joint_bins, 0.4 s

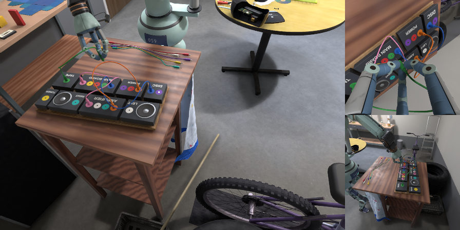R joints 12 22 89 36 51 -65, 579 -14 1029, 32 37 -87, 76 45 47, 9, tips 0 -14 145, 10 6 146, -11 5 146. Torso joints 245. Base. Camera 1146 456 1478, -60 -21 -77, -27 96 -5

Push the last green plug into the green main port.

137 158 114 171 131 28 0 128 128 128 128 128 128 128 129 128 128 128 128 128
